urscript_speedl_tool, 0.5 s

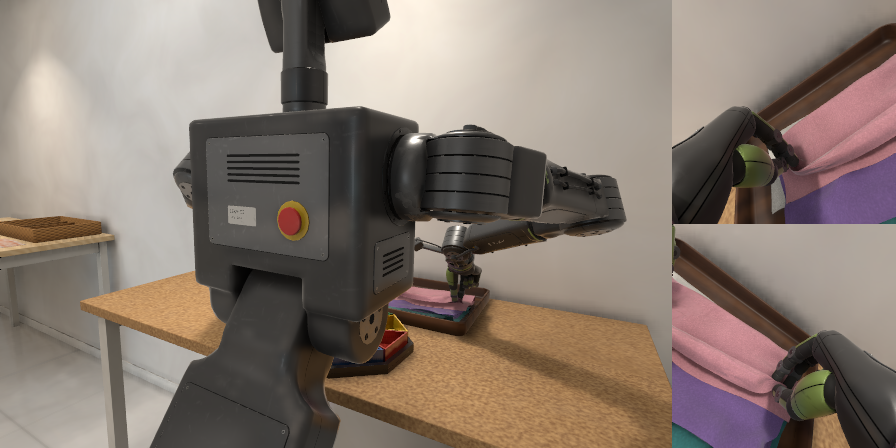R 319 343 1020, 3 98 19, 47 -18 86, 0, tips 16 42 122, 23 58 125, 4 57 124, -10 41 59, -22 41 53. L 163 346 1126, 17 98 12, -53 19 -83, 0, tips 9 -50 122, 23 -46 123, 6 -65 125, -10 -41 60, -22 -40 53. Base. Camera 386, 0 14 99, 100 -1 0

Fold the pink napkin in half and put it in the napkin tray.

speedl(in_tool([0.001, -0.012, -0.002, 0.00, 0.00, 0.00]), a=5) # right
rq_move(179) # right
set_thumb([-0.001, -0.027, 0.002]) # right
set_index([0.002, 0.018, 0.001]) # right
set_middle([0.003, 0.019, 0.002]) # right
set_ring([0.000, 0.000, 0.001]) # right
set_little([-0.001, -0.002, 0.007]) # right
speedl(in_tool([0.001, 0.010, -0.003, 0.00, 0.00, 0.00]), a=5) # left
rq_move(180) # left
set_thumb([-0.001, 0.026, 0.002]) # left
set_index([0.001, -0.021, 0.001]) # left
set_middle([0.000, -0.013, 0.002]) # left
set_ring([0.000, -0.003, 0.005]) # left
set_little([0.002, 0.003, 0.006]) # left
set_base([0.000, 0.000, 0.000])
